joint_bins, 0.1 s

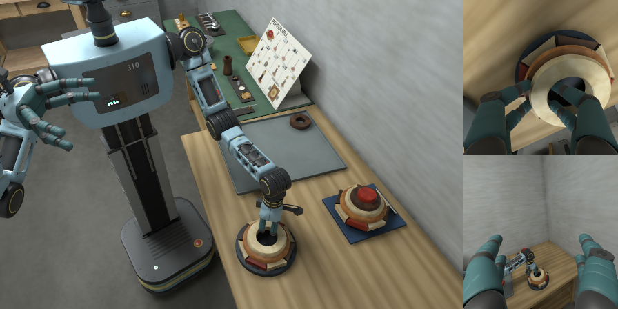R joints 36 36 17 143 -97 78 -72, 397 -153 607, 65 76 -7, 75 -65 -11, 112, tips 19 -66 131, 19 66 131, -19 66 131, -19 -66 131. L joints 33 2 -5 66 5 -99 133, 548 229 71, -1 0 -100, 64 -77 0, 25, tips 18 21 130, 19 -21 130, -19 -21 131, -19 22 130. Torso joints 821. Base. Camera 957 -162 984, -59 36 -72, 54 84 -2

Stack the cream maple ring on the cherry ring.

128 128 128 128 128 128 128 255 128 128 128 128 128 128 128 128 128 128 128 128 128 128 128 128 128 128 128 62 128 131 129 128 124 129 128 124 129 128 132 129 128 128 128 128
